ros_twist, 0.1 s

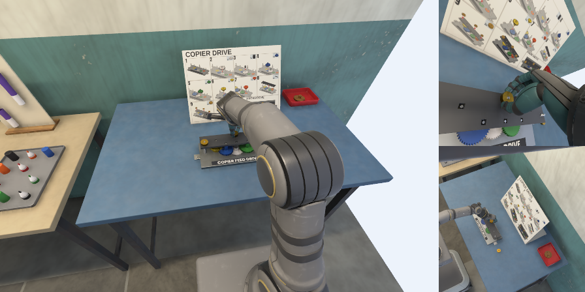R 545 3 74, -1 2 -100, 85 -53 -2, 19, tips 12 23 104, 21 54 105, 5 56 105. Base. Head -9 47. Camera 19 146 573, 68 -11 -73, -16 -99 0

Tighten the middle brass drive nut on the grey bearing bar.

twist: {linear: {x: -0.002, y: 0.002, z: -0.011}, angular: {x: 0.01, y: 0.05, z: -2.05}}
gripper: {position: 0.004}
thumb: {thumb_x: 0.000, thumb_y: 0.000, thumb_z: 0.000}
index: {index_x: 0.000, index_y: 0.000, index_z: 0.000}
middle: {middle_x: 0.000, middle_y: 0.000, middle_z: 0.000}
cmd_vel: {linear: {x: 0.000, y: 0.000}, angular: {z: 0.00}}
head: {pan: 0.00, tilt: 0.00}
